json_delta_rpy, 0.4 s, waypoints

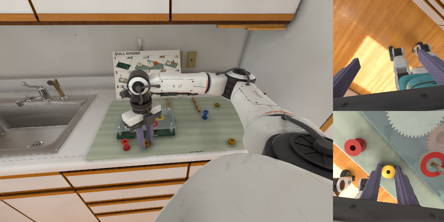R 421 -310 27, 0 0 -100, -14 -99 0, 27. L 319 192 244, 0 0 -100, 0 -100 0, 128. Base. Head -51 35. Camera 125 -69 445, 51 -64 -57, -78 -62 0

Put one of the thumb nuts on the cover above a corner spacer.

{"right": {"position": {"x": -1.3, "y": 0.9, "z": 11.5}, "rotation": {"roll": 0.0, "pitch": 0.0, "yaw": 1.3}, "grip": 0.00}}
